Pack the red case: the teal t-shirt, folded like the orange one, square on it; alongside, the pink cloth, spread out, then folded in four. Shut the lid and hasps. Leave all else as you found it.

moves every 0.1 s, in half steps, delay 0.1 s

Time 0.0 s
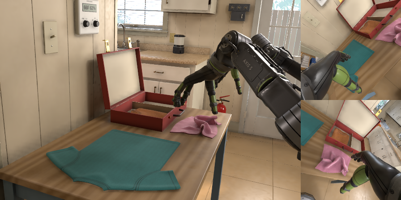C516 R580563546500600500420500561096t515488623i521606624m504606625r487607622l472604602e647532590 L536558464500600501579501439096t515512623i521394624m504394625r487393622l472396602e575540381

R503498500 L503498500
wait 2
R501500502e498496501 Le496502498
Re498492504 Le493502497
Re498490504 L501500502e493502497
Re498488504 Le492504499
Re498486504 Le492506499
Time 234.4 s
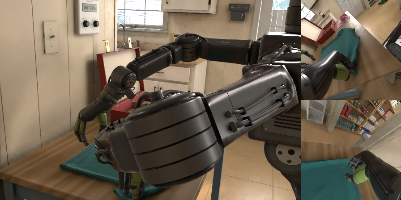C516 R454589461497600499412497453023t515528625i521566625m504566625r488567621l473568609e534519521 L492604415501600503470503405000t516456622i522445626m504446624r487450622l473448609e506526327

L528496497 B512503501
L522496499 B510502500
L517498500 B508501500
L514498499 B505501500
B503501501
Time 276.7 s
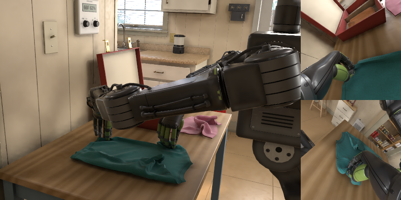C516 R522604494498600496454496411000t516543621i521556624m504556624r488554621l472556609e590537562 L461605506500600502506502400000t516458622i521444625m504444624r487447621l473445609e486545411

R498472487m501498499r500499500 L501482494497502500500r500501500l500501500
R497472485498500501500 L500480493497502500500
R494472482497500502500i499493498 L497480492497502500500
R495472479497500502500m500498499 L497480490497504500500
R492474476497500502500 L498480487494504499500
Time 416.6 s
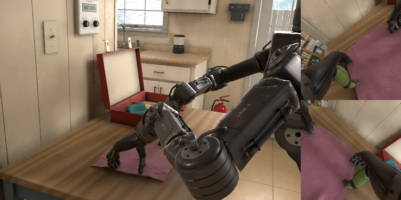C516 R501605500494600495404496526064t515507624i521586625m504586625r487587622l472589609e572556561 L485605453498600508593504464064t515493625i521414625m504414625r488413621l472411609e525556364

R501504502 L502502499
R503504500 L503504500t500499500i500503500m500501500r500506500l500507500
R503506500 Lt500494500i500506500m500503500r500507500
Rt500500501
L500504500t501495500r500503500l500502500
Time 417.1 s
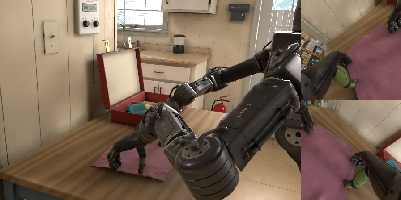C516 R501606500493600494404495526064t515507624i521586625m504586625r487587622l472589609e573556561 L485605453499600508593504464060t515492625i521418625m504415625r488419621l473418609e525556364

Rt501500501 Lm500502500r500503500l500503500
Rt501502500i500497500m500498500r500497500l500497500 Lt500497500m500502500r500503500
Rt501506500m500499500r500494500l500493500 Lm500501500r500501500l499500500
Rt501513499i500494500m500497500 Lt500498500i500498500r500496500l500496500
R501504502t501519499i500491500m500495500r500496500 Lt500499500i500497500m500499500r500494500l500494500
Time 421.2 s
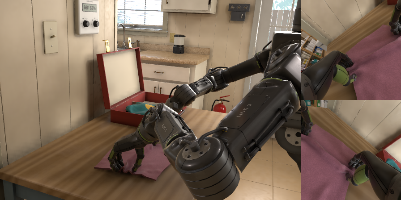C516 R501606500492600495404494526029t515528623i521571625m504572625r487572622l472574610e573557561 L485605453498600509593505464031t515474623i521428625m504429625r487428622l472426610e525556364

Rt500494501m500499500r500496500l500497500 Lt501491499i500505499m500503500r500505500
R506506501t500502500i500497499m500499499r500495500l500495500 Lt501486497i500508498m500504499
Rt500508499i499495499m500498499 L503504500t501487497m500504499
Rt501513497i499493498m500496499 Lt501491498i500505500m500504500r500502500l500502500
Rt501515496i499493498 L503504500i500503500l500503500
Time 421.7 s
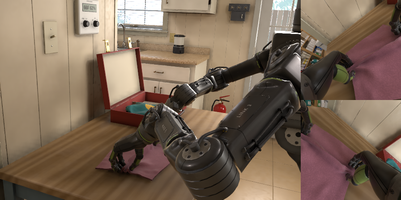C516 R501606500493600494404495526024t515529623i521567625m504570625r487566622l472568609e573556561 L485606453498600508593505464013t516462621i521435623m504432624r487433622l472431610e525557364

Rt501511497i500494499m500496499r500498500l501498500 Lt500495499i500504500m500503500r500503500
Lm500503500r500503500l500503500
R503504500t500505499i500496500m500497500r500497500l500497500 L504506499t500498500l500503500
Rt500504499m500497500 Lt500501501i500501500m500502501r500502500
R503506500t500502500i500498500r500498500l500498500 Lt499503501m500501501
Ri500497499r500498500l500498500 Lt499502501r500502500l500501500
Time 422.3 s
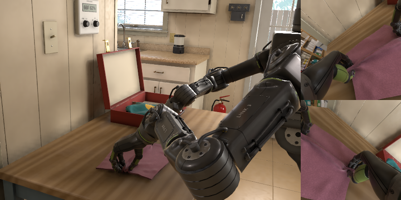C516 R501606500492600495404494526009t516539621i521562624m504565624r487563622l472565609e573557561 L484606453497600509593506464010t516461622i521437624m504435624r487438622l473436610e525557364

Rt500504499m500498500 L504506499t500498500i500502500m500502500
Rt500505499i500496499m500497500r500498500 Lt500496499i500503500
Rt500507498i500495499l500499500 Lt500492498i500505499m500504500l500501500
Rm500497500 Lt501491497i500506498r500501500l500502500
Rt500507498i500494499m500496500r500499500l500498500 Lm500504499
Lt500491497i500506498r500502500
Rt500508497r500499500 Lr500501500
Rt500509497i500494498m500496499r500498500l500499500 L504504499
R504506499
L503506500l500501500
Ri500493498l500499500 Lm500504500
hold
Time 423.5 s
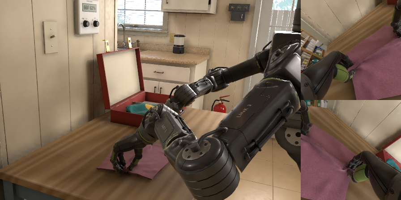C516 R501606500492600495404494526006t517540622i521561624m504562624r487558622l472560609e573557561 L485606453498600509593505464007t516460622i521438624m504438624r487441622l473439610e525557364

hold
Rt500509497 L504506499i499507499r500501500
Rm500496499
Rr500499500 L504504499
Lt501490496i500507498m500504499r500501500l500501500
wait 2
R506500501 L504500499
R506494501 L504494499
R503488500 L504488499
R503482500t500510496l501499500 L503482500
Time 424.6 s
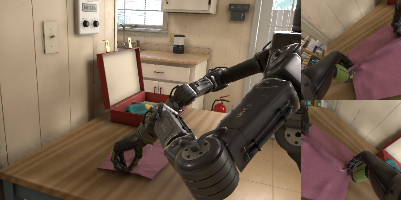C516 R501606500493600495404494526006t517540622i521560625m504562625r487557622l472560609e573557561 L485605453498600508593505464007t516460622i521439625m504439624r487443622l473440609e525556364

R503478500500502500500 L503478500i500507498
R503478500 L503476500501500502500
R503476500 L501476502l500501500
R503474500 L500476500
R501472502 L501472502
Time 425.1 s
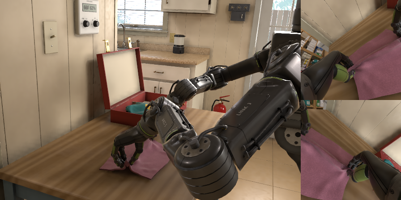C516 R501601500493600495404495527005t516541622i521560625m504561624r487557622l473559609e572555561 L485600453498600509593505464007t516460622i521439625m504439624r487443622l473441609e524555364

R503472500 L501470502500502500500
R503472500501502502500 L501470502t500489496
R502470503 L503472500
R503468500e492482503 L501470502500500503500
R503468500e491480504 L501468502m500504499r500501500
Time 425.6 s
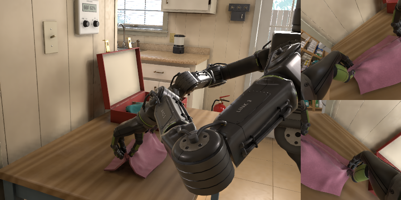C516 R501593500492600495404494528005t516541622i521560625m504561624r487557622l473559609e570552562 L485593453498600509593505463006t516460622i521439625m504439625r487443622l473441609e523552363

R501468502 L501466502
R501464502500502500500 L498466501500502500500
R498462501 L497464502i499508498
R495460504 L494460505
R494460505500502500500 L492460506500502500500
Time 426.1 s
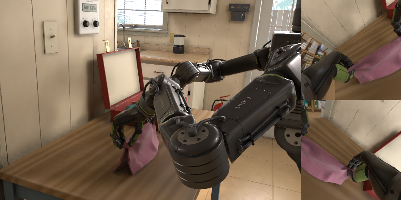C516 R501584500492600495404494529005t516541622i521560625m504561624r487557622l473559609e568547562 L484584453497600509592506462006t516460622i521439625m503439625r487444622l473441609e521549364

R492460506 L490462507t501488496i500508497m501504499
R490464507 L487464507e485482511
R489466505500502500500 L486466508500502500500l500501500
R487472507 L486472508m500505498r500501500
R489480505 L486480508
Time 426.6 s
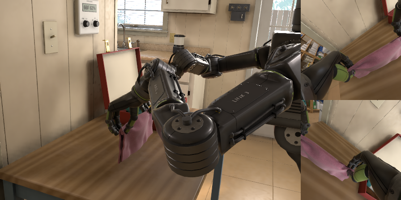C516 R498574502492600496405494530005t516541622i521560625m504561624r487557622l473559609e565542562 L480574455497600509592506461006t516460623i521439625m504439625r487444622l473442609e517545366

R490486507501502504500 L486486508502502503500
R489490508502502506500 L486490508502502506500
R486492508502502506500 L485492506502500506500
R484494509502500506500 L484494509502500506500
R483496510503500508500 L481494511503502508500
